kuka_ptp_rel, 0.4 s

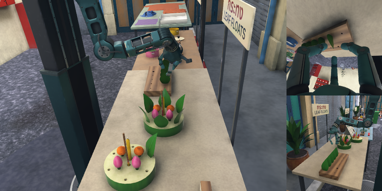R joints -29 1 102 36 -71 166, 314 269 151, -33 29 -90, -63 -77 -2, 43, tips 0 -30 152, 26 15 152, -26 15 153. Torso joints 839. Base. Camera 690 -760 629, -40 77 -50, 90 42 -8

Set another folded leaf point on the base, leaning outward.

PTP_REL {A1 -3.20, A2 -0.82, A3 -1.98, A4 -0.12, A5 4.31, A6 0.57}
GRIP(43.5)
